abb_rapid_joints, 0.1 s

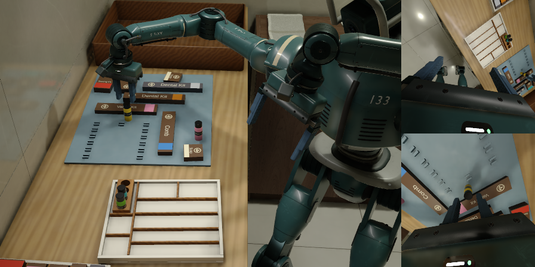R joints 84 108 -79 85 -88 95 -38, 243 -663 99, 0 0 -100, 27 -96 0, 38. L joints 143 10 -107 83 -46 76 -122, 419 -47 349, 24 -21 -95, -18 -97 17, 110. Torso joints 373. Base. Camera 1110 297 956, -62 -48 -62, -61 80 0
T_ROB_R: MoveAbsJ [83.9,107.9,-79.4,85.1,-88.4,94.9,-37.9], vmax, fine, tool0;
T_ROB_R: g_MoveTo 38.0;
T_ROB_L: MoveAbsJ [143.2,10.4,-106.5,83.3,-46.1,76.4,-122.1], vmax, fine, tool0;
T_ROB_L: g_MoveTo 110.0;
Set_torso [373.5];
Set_base [0.0,0.0,0.0];

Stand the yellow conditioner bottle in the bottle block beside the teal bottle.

T_ROB_R: MoveAbsJ [83.8,107.9,-79.5,85.2,-88.4,94.7,-37.9], vmax, fine, tool0;
Set_base [0.2,0.1,0.0];
